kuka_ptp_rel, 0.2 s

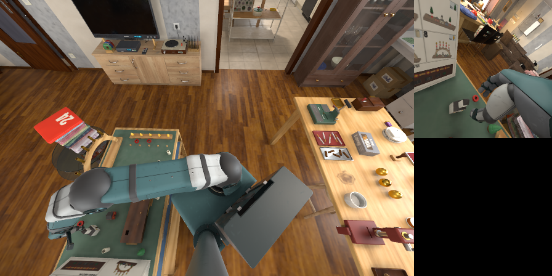R joints -65 64 73 6 0, 342 647 931, 0 0 -100, 42 91 0, 41, tips 15 19 124, 24 74 125, 6 75 125. Torso joints 777. Base. Camera -8 132 1711, 38 -31 -87, -63 -77 0

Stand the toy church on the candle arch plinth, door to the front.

PTP_REL {A1 -0.10, A2 0.72, A3 -1.59, A4 1.20, A5 -0.02}
GRIP(40.6)
